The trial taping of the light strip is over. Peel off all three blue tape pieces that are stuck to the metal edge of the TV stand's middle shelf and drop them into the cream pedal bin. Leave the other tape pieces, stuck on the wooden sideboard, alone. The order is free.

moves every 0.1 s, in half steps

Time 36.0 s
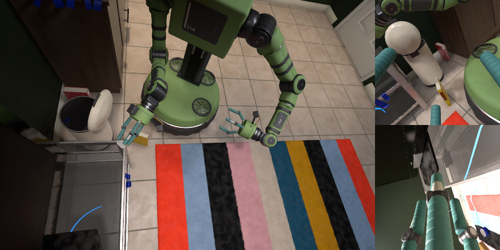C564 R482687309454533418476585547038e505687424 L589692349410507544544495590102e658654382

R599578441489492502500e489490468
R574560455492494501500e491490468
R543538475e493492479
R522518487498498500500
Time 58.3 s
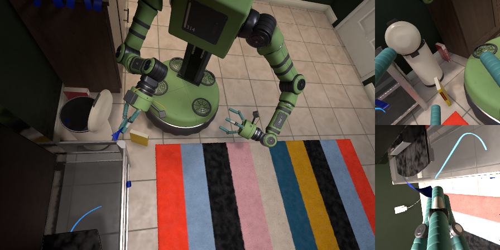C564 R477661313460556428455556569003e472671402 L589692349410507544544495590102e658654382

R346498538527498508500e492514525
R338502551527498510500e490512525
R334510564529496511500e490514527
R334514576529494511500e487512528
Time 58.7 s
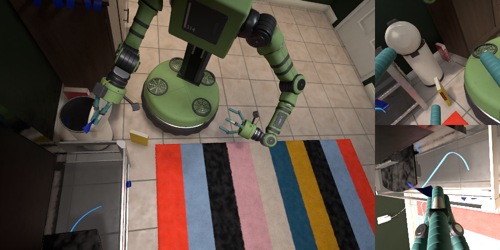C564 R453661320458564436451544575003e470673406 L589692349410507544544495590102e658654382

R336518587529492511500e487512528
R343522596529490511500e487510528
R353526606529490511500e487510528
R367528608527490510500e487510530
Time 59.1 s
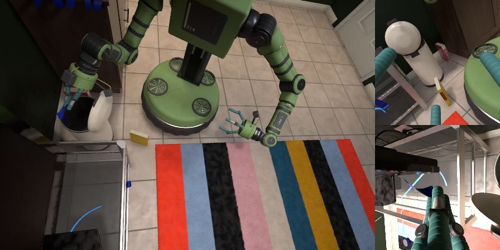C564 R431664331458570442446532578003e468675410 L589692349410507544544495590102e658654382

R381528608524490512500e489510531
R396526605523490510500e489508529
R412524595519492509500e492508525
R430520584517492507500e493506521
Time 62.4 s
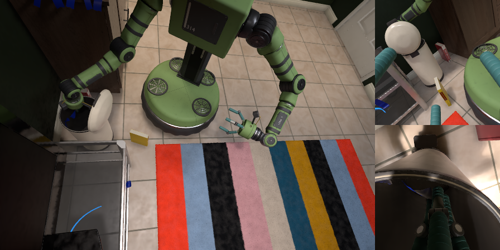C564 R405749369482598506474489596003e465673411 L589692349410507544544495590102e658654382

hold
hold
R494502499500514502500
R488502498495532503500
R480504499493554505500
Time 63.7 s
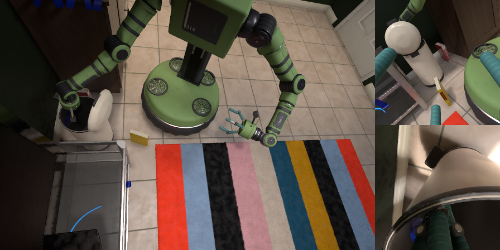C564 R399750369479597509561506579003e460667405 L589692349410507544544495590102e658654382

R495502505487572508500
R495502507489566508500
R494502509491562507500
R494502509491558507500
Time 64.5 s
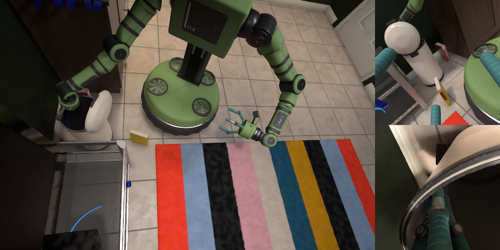C564 R398751369478597510594518530003e460666404 L589692349410507544544495590102e658654382

R514500502502504500517
R516500503
hold
hold
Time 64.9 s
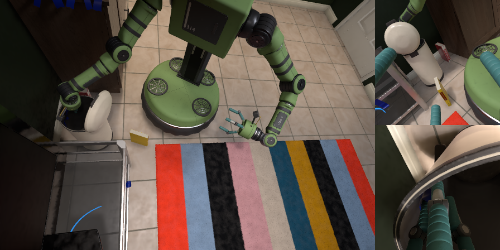C564 R400751369478597511594518529020e462668404 L589692349410507544544495590102e658654382

hold
R508500503
R515498508
R522498514
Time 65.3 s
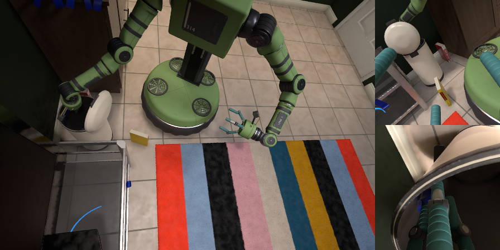C564 R401751370478597511594518529020e463669405 L589692349410507544544495590102e658654382

R525498518
R525498518
R526498516
R518500511
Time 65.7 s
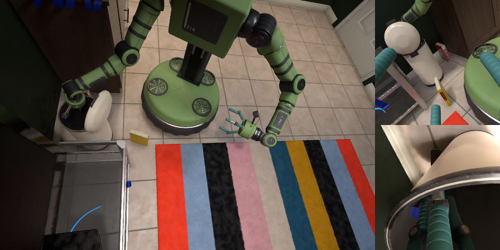C564 R405750372478597511594518529020e470674408 L589692349410507544544495590102e658654382

R511500506
R504500503
R502500502
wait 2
R508488491
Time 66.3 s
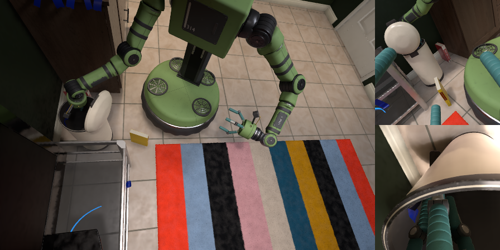C564 R406750373478597511594518529020e472676408 L589692349410507544544495590102e658654382

R515470482
R520440475
R520412475500498500518
R514386478498498502500
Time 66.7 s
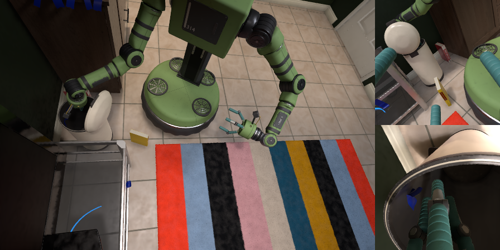C564 R408745371478597511594518529020e475676407 L589692349410507544544495590102e658654382

R509370479497494506500
R499352482493490515500
R489336482492484525500
R480324485489478533500
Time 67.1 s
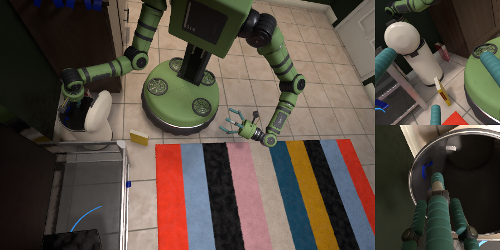C564 R409722367471596506591525533038e480677406 L589692349410507544544495590102e658654382

R476318484486474536500
R479316482485470540500
R483316477483468542500e492500501
R502318464482462546500e495500503
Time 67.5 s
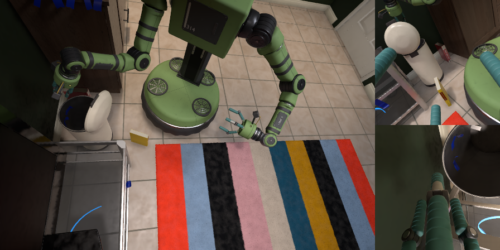C564 R406694364453588494579545542038e482677405 L589692349410507544544495590102e658654382

R522326449482454550500e501504506
R558348430481444552500e520512511
R589374413481438552500e537522520
R620412400482434548500e553530533
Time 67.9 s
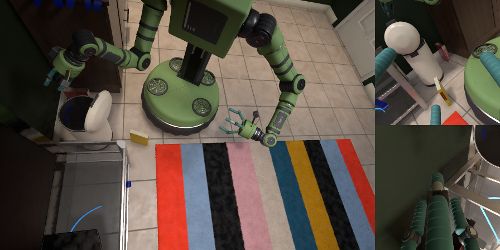C564 R412670356437572471551567554038e484678407 L589692349410507544544495590102e658654382

R637446393485432544500e560534544
R649480391485436540500e564534553
R654506389486440534500e563532559
R653530391487446530500e559528558
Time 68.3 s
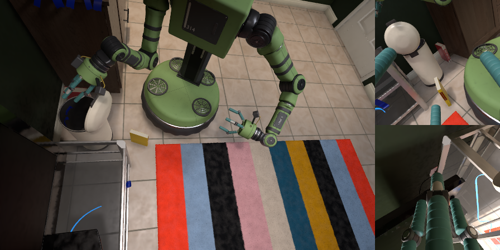C564 R433664339437554444515579560038e493683413 L588692349410507544544495590102e658654382

R651546395488452526500e552524555
R646560398490456523500e547518548
R642570401491460519500e542512539
R635580404491464517500e538506528
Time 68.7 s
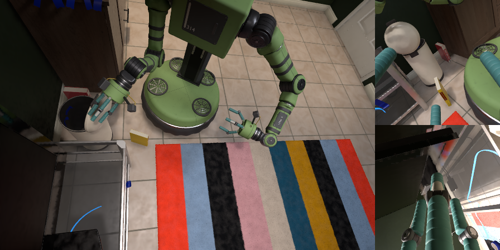C564 R456671324446543428491582556038e501686421 L589692349410507544544495590102e658654382

R632588408492468513500e529504519
R630592410492470513500e509502508
R628598411492472511500e501498494
R621600414492474511500e491494480
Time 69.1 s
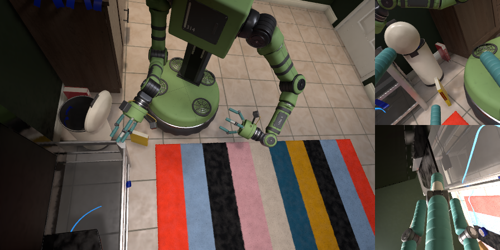C564 R473683311454537419478583551038e504687423 L589692349410507544544495590102e658654382

R614598419492476509500e489490470
R594584434495480507500e485490465
R571566451497484504500e489490468
R541542470
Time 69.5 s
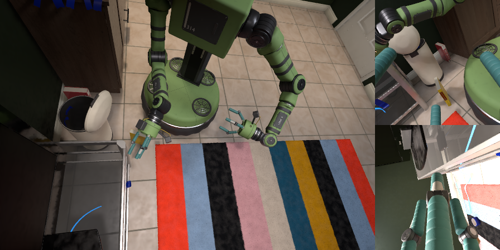C564 R492698299463532412468584544038e503685418 L589692349410507544544495590102e658654382

hold
R507508493500498500500
hold
hold
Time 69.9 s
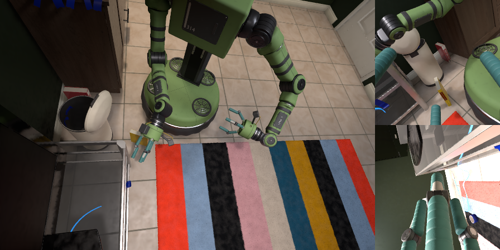C564 R494701297465531412467584543038e503685416 L589692349410507544544495590102e658654382

hold
hold
R498506500 L500504500
R498514500e498514502 L500514500e500514500
R498528500e498528502 L500526500e500526500
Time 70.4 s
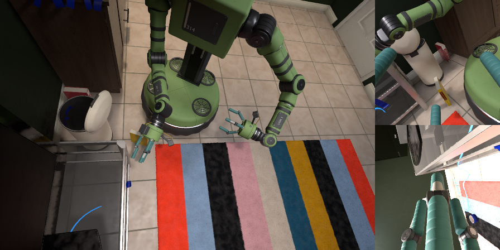C564 R494701297465531412466584543038e503685416 L589692349410507544544495590102e658654382

R500540500e498544502 L500540500e502540500
R500552500e500554502 L500552500e502552500
R500562500e502560502 L500562500e498562502
R500574500e502562502 L500574500e494570501
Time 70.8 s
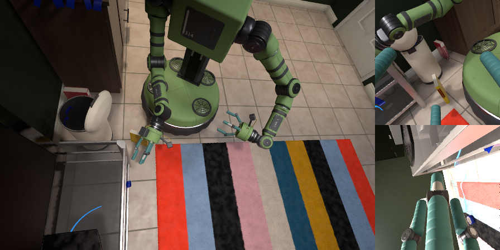C564 R494710297465531412466584543038e503692416 L589701349410507544544495590102e658661382

R500572500e502562502 L500572500e496568501
R500570500e502562502 L500570500e496566499
R500564500e500562500 L500564500e498562500
R500562500e500560500 L500562500e500562500
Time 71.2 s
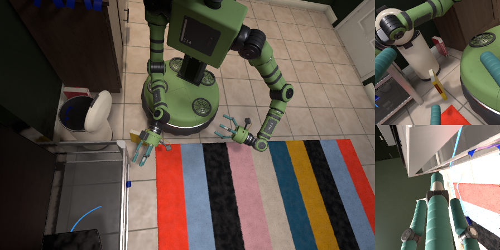C564 R494721297465531412466584543038e503702416 L589712349410507544544495590102e657672382

R500560500e500560500 L500558500e500560500
R500560500e500560500 L500560500e500560500
R500560500e500560500 L500560500e500560500
R500558500e500560500 L500560500e500558500
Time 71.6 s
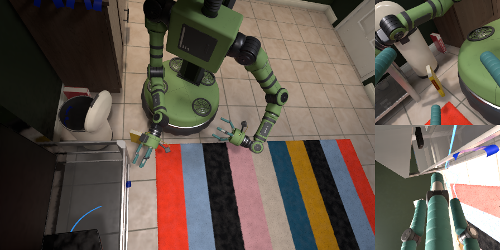C564 R494729297465531412466584543038e503711416 L589720349410507544544495590102e657681382

R500560500e500560500 L500560500e500560500
R500556500e500560500 L500558500e502558500
R500558500e500560500 L500558500e502558500
R500558500e500560500 L500558500e502558500
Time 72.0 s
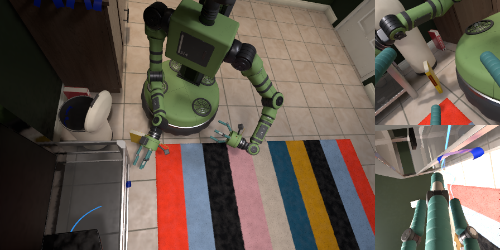C564 R494739297465531412466584543038e503720416 L589730349410507544544495590102e657690382

R500558500e500560500 L500558500e502558500
R500560500e500560500 L500560500e500560500
R500560500e500560500 L500560500e500560500
R500560500e500560500 L500560500e500560500
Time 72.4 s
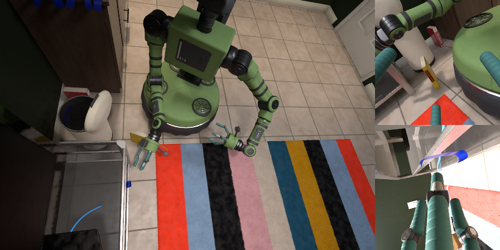C564 R494747297465531412466584543038e503729416 L589738349410507544544495590102e657699382

R500562500e500560500 L500560500e500560500
R500560500e500560500 L500558500e500560500
R500556500e498560500 L500556500e502558500
R500548500e498560500 L500548500e506552501
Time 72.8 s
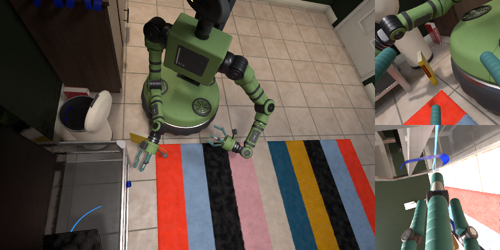C564 R494757297465531412466584543038e503738416 L589748349410507544544495590102e657708382

R500536500e498550500 L500538500e506542501
R500524500e498534500 L500524498
hold
hold
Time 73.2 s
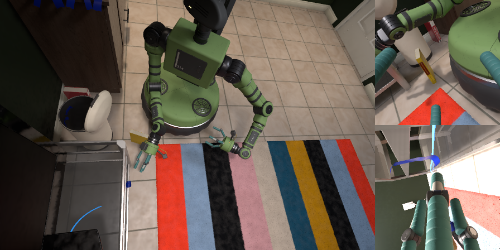C564 R494761297465531412466584543038e503745416 L589752349410507544544495590102e658713382

hold
hold
R487506490
R473508477
R456512460
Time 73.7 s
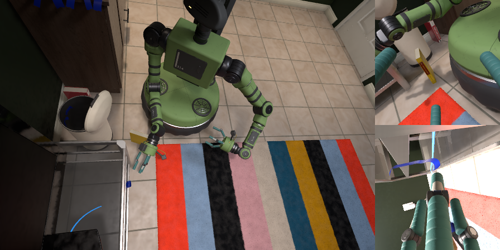C564 R493761296465531412466584543038e502744415 L589752349410507544544495590102e658714382

R449516451498500500500
R452518446
R460518447
R472518451500500500500
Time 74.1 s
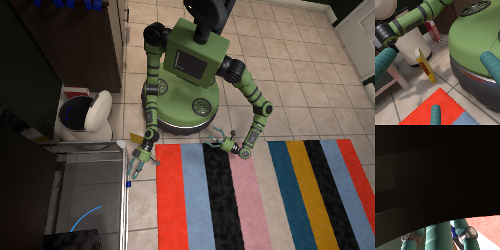C564 R486764288465530411466584542038e499741408 L589752349410507544544495590102e658714382

R479516456
R482516459
R486512463
R490510474
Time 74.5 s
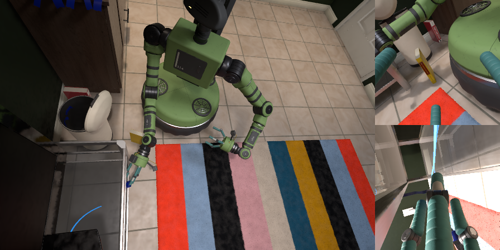C564 R482766281465531411466584542038e498736401 L589752349410507544544495590102e658714382

hold
hold
R500500498500500500462
hold
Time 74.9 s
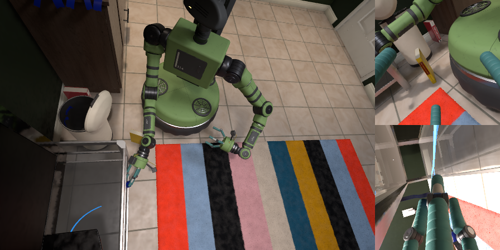C564 R482767279465531411466584542024e498735398 L589752349410507544544495590102e658714382

hold
hold
hold
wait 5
R500504500
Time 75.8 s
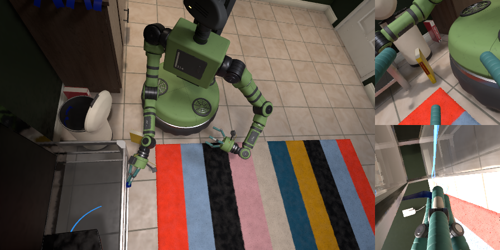C564 R482766279465530411466584542003e498735398 L589752349410507544544495590102e658714382

hold
hold
hold
hold
Re486498500
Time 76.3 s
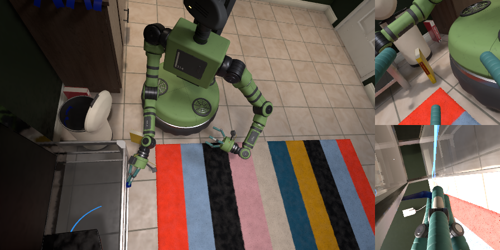C564 R482766279465530411466584542003e498735398 L589752349410507544544495590102e658714382

Re478498498
Re472496497
R504500503501502492500
R512496504499506480500
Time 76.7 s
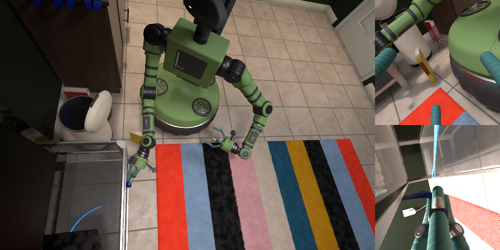C564 R482766279465530411467584542003e495734398 L589752349410507544544495590102e658714382

R521490507498510463500
R529484509496516449500e517506509
R535480510496518439500
R535476510497522433500
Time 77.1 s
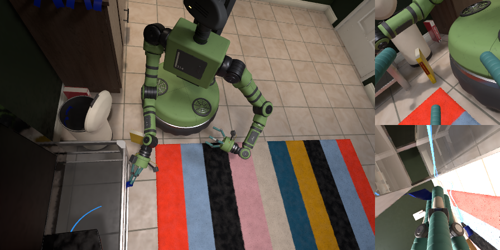C564 R486764281467537413489590542003e497735399 L589752349410507544544495590102e658714382

R535474510497524431500e522500500
R531474509499526431500e515496496
R531472509499528431500e508494491
R529470507499528431500e504490488
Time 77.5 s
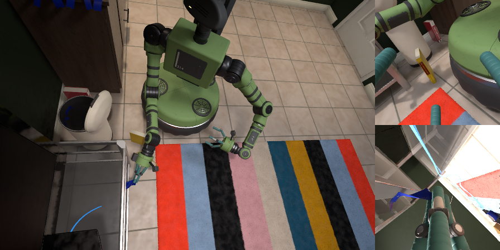C564 R490761282470546416523588541003e500735399 L589752349410507544544495590102e658714382

R527468506501528433500e502490486
R527466506500528437500e503488484
R531462507501528441500e503488482
R537458508501528443500e501484482
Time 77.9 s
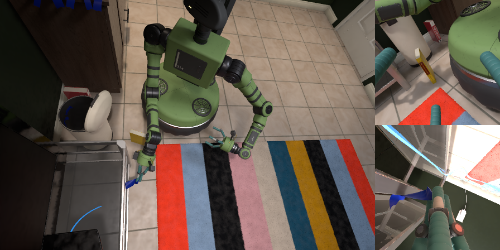C564 R494755283476556421561572533003e500733397 L589752349410507544544495590102e658714382

R547454512502528448500e501484480
R557452513504526450500e505482481
R563454514505522458500e507484481
R570456515504516462500e509484483
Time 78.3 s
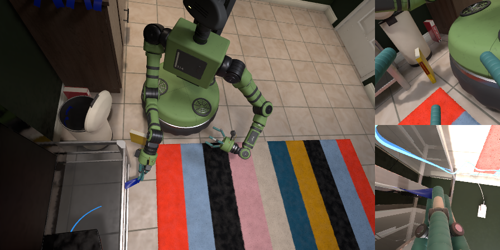C564 R497749283478562425581555522003e499731393 L588752349410507544544495590102e658714382

R572462516503510470500e510488487
hold
hold
hold
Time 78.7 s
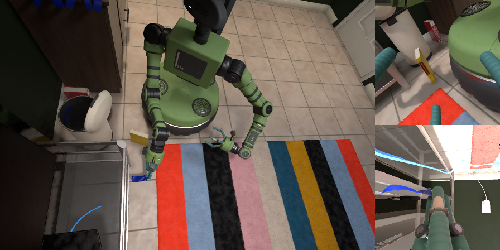C564 R506744286483566427588544519003e501729392 L589752349410507544544495590102e658714382

R500498500
hold
hold
R507496507501498504500
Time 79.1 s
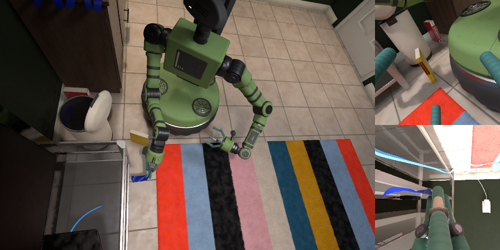C564 R506744286483566427588544519003e500729392 L589752349410507544544495590102e658714382

R517486517500494510500
R530470539502486527500
R536450565501478545500
R531432584502468565500e475526528
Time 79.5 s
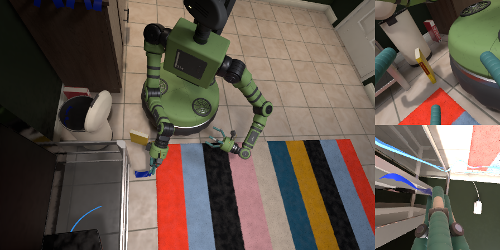C564 R510739292479563425579556525003e501731394 L589752349410507544544495590102e658714382

R518422598504462578500e455524529
R502418600505458584500e433516524
R488420599504458586500
R480430586504464576500
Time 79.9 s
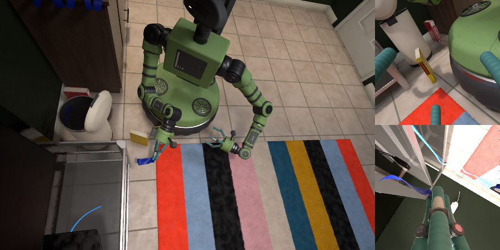C564 R510727307471553420542582539003e493734398 L589752349410507544544495590102e658714382

R479444567504470561500
R483462544503480543500
hold
hold
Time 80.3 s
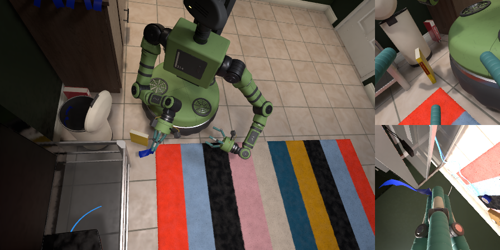C564 R508721314468547418519588543003e485734400 L589752349410507544544495590102e658714382

hold
hold
hold
hold
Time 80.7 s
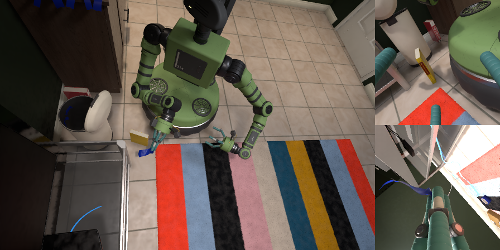C564 R508720314468547418517588544003e484734400 L589752349410507544544495590102e658714382

hold
R500498500
hold
hold
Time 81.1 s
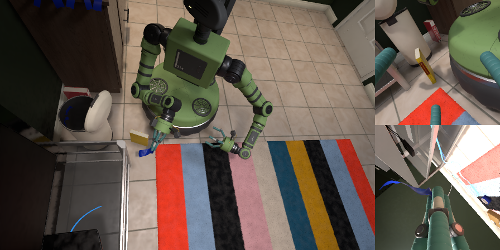C564 R508720314468547418517588544003e484734400 L589752349410507544544495590102e658714382

R500498500
R500494500 L500496500
R500486500e494484497 L500488500e502486500
R500476500e494472499 L500476500e502474500
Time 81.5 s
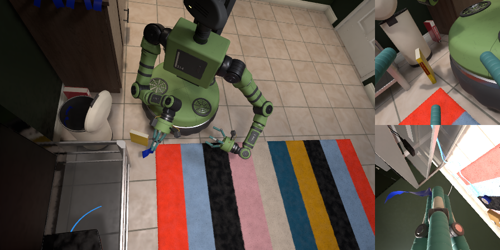C564 R508719314468547418517588544003e484734400 L589751349410507544544495590102e658713382

R500462500e496458499 L500462500e500460500
R500452500e498450500 L500450500e500450502
R500438500e500442498 L500438500e504440503
R500430500e503438494 L500430502e506434503
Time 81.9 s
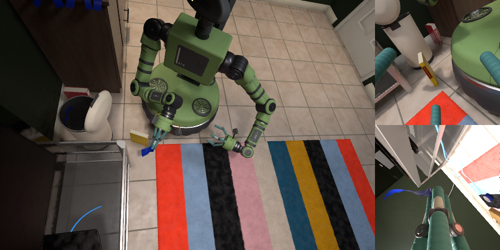C564 R508713314468547418517588544003e484727399 L589745349410507544544495590102e658706382

R500432500e503438496 L500432500e504434501
R500434500e501438496 L500434500e504436501
R500442500e500442500 L500442500e500440500
R500442500e500442500 L500442500e500442500
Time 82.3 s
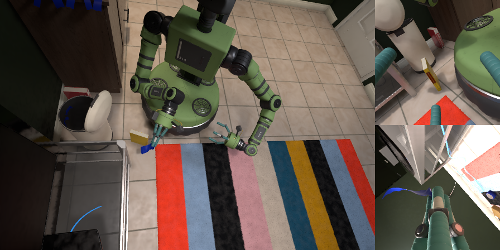C564 R508701314468547418517588544003e484717399 L589733349410507544544495590102e659696382

R500444500e500444502 L500444500e500444502
R500442500e500442500 L500442500e500442502
R500444500e500442502 L500444500e500442502
R500440500e500440500 L500442502e500440500
